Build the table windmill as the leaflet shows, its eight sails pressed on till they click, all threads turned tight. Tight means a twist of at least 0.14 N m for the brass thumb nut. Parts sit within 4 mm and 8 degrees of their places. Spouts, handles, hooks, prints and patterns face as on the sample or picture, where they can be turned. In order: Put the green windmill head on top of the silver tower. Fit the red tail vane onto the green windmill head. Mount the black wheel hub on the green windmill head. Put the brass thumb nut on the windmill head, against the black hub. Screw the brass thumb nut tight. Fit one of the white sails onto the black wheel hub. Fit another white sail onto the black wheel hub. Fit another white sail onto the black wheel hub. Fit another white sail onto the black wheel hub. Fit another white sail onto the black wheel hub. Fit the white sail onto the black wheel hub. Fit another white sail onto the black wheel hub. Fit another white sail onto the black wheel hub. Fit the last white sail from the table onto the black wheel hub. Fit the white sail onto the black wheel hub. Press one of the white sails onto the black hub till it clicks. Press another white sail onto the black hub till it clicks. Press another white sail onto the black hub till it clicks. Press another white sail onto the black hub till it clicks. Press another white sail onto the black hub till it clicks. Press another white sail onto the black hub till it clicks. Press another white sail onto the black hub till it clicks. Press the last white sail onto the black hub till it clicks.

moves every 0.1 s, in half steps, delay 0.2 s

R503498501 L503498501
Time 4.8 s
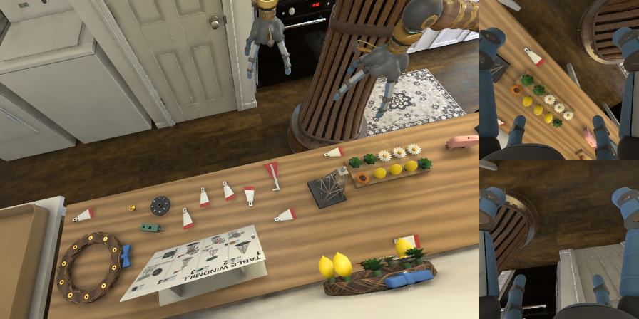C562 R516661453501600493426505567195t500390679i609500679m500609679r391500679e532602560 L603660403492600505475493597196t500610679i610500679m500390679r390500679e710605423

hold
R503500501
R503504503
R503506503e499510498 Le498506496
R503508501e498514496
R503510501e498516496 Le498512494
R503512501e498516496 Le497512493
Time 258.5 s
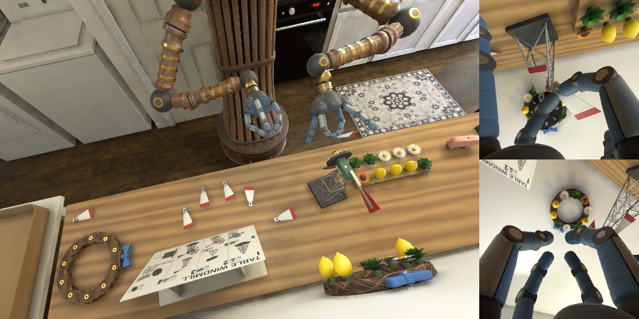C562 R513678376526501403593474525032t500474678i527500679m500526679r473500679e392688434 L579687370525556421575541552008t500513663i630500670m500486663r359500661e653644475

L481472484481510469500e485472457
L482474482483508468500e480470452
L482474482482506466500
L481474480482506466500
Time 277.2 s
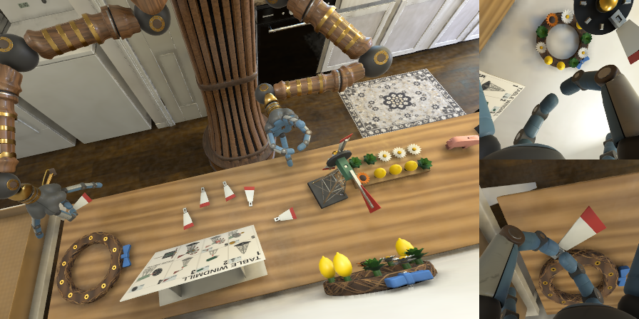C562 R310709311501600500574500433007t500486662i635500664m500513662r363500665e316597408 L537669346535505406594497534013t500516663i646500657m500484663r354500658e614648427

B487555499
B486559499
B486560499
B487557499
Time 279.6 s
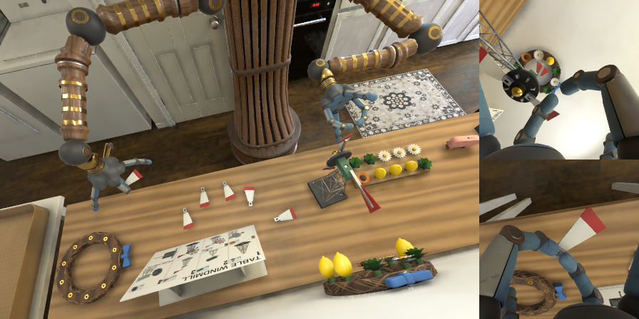C562 R360708335500600500574500432007t500486662i635500664m500513663r363500665e367597433 L590667367533513407594498533013t500516663i646500657m500484663r354500658e667649454

L535466497534506514500e537454533
L538466504534506514500e535430527
L536468514536506514500e535426527
L534468519535506512500
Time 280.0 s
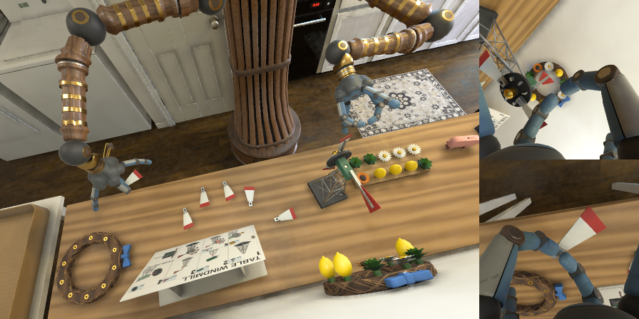C562 R360708335500600500574500432007t500486662i635500664m500513663r363500665e367597433 L597661365527539412596499529013t500516663i646500657m500484663r354500658e675642462

L532470521536504514500
L529470525536504514500
L527472524531504511500
L522474521526504511500
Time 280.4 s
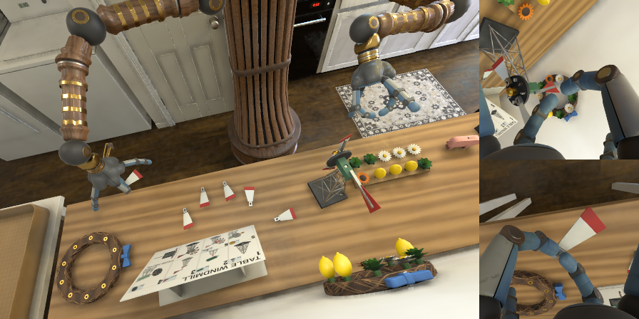C562 R360708335500600500574500432007t500486662i635500664m500513662r363500665e367597433 L604655369519563425597501525013t500516663i646500657m500484663r354500658e682628468

L519478520518502508500
L516484517510502503500
L509492511
hold
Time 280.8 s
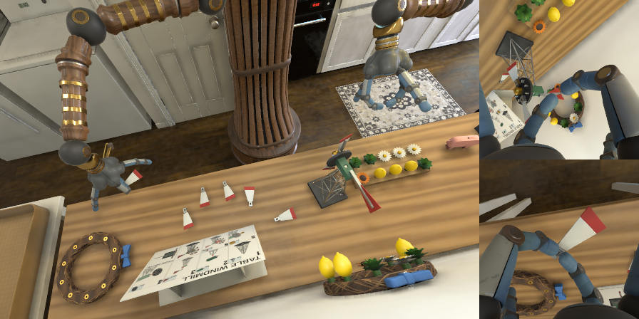C562 R360708335500600500574500432007t500486662i635500664m500513663r363500665e367597433 L608650373513576436597503523013t500516663i646500657m500484663r354500658e685621472

hold
hold
L503498503501500502500
R503496503
R515494505 L502498504500500500500
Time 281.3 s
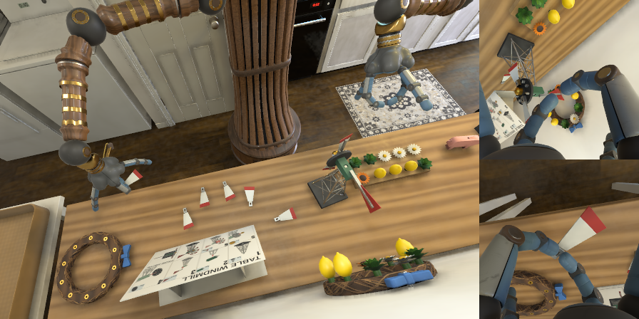C562 R360708335500600500574500432007t500486662i635500664m500513663r363500665e367597433 L608649374513576437597503523013t500516663i646500657m500484663r354500658e685620473

R530494505 L501500502
R551492508497496499500
R573488509495494498500e502476504
R592484514490488497500e498466516
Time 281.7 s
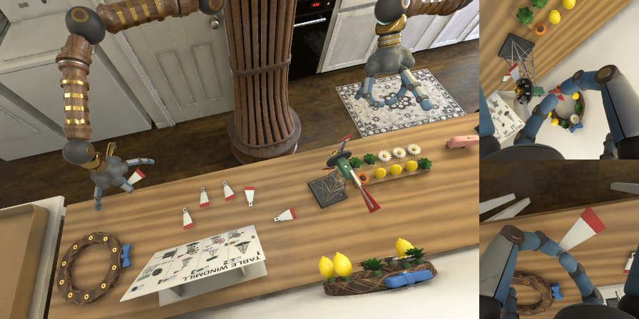C562 R364708336500600500574500433007t500486662i635500664m500513662r363500665e367596433 L608649374512577437597503523013t500516663i646500657m500484663r354500658e685620474

R604484516483482496500e492474523
R604486516479476496500e490478528
R601486515476472495500e488488529
R598486514476472495500e489492526
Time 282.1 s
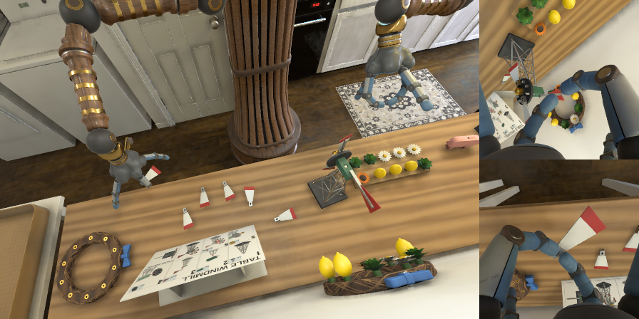C562 R384705338502599490581492442007t500486662i635500664m500513663r363500665e365589437 L609650374512577437597503523013t500516663i646500657m500484663r354500658e685620473

R597488515474472495500e492490523
R597488515473472498500e496490517 Le498494501
R595486516474472500500e497494510
R595486516474472500500e498500505
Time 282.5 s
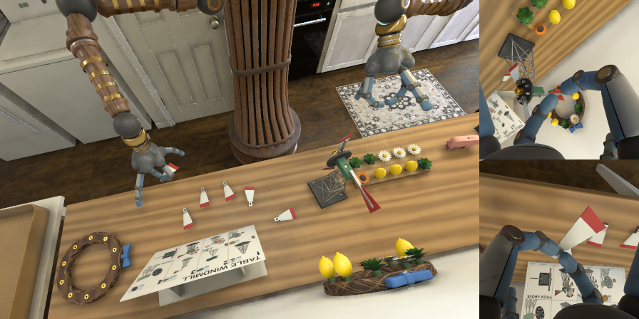C562 R406703340508596473591481463007t500486662i635500664m500513663r363500665e363585443 L608650374512577437597503523013t500516663i646500657m500484663r354500658e685620473

R597490515472472500500
R597490515473474502500
R595490516472476505500
R595488516472476505500
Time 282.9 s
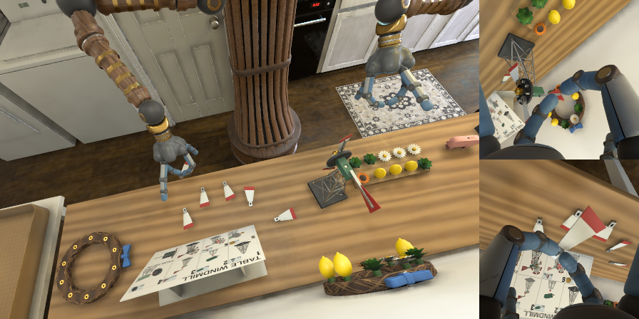C562 R427700343514589456597478487007t500486662i635500664m500513663r363500664e362584446 L609649374512577437597503523013t500516663i646500657m500484663r354500658e685619473

R595490516471476508500
R596488513469476508500
R596488513469478508500
R596490513470480510500
